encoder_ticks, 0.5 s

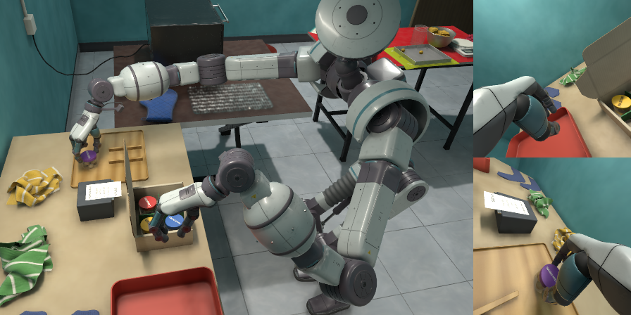R joints 109 27 -72 45 90 -56 -32, 1028 -219 59, 3 -2 -100, 74 68 0, 34, tips 21 20 153, 21 95 154, 9 54 84. L joints 70 44 -6 114 42 -94 20, 761 392 246, 17 1 -99, -99 0 -17, 22, tips 22 -37 153, 30 -79 154, 6 -80 155. Torso joints 363. Base. Camera 803 1108 1047, -21 -76 -62, -97 22 5
3284,2355,1231,2562,3072,1409,1682,34,21,20,153,21,95,154,9,54,84,2841,2552,1981,3341,2524,975,2279,22,22,-37,153,30,-79,154,6,-80,155,363,0,0,2048

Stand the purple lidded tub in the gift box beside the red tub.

3328,2388,1215,2637,3071,1375,1742,20,21,29,152,22,86,154,9,54,80,2843,2552,1981,3342,2524,973,2279,22,22,-38,153,30,-78,155,6,-80,155,362,0,0,2048
